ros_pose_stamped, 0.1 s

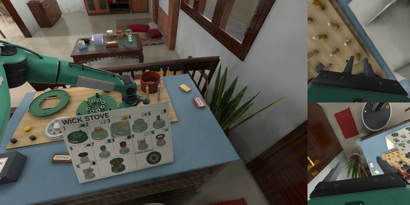R 390 -427 543, 0 0 -100, 0 100 0, 110. L 601 112 78, 1 0 -100, -83 56 -1, 31. Base. Head 0 47. Camera 135 -2 677, 68 0 -73, 0 -100 0
right_pose: {position: {x: 0.3898, y: -0.4272, z: 0.5428}, orientation: {x: 0.000, y: -1.000, z: -0.001, w: 0.001}}
right_gripper: {position: 0.1100}
left_pose: {position: {x: 0.6008, y: 0.1123, z: 0.0776}, orientation: {x: -0.466, y: 0.885, z: -0.002, w: 0.004}}
left_gripper: {position: 0.0305}
base: {forward: 0.0000, left: 0.0000, turn_left: 0.000}
head: {pan: 0.000, tilt: 0.819}

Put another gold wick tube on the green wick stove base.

right_pose: {position: {x: 0.3897, y: -0.4274, z: 0.5428}, orientation: {x: 0.000, y: -1.000, z: 0.000, w: 0.001}}
left_pose: {position: {x: 0.6007, y: 0.1122, z: 0.0633}, orientation: {x: -0.466, y: 0.885, z: -0.003, w: 0.004}}
head: {pan: -0.002, tilt: 0.818}
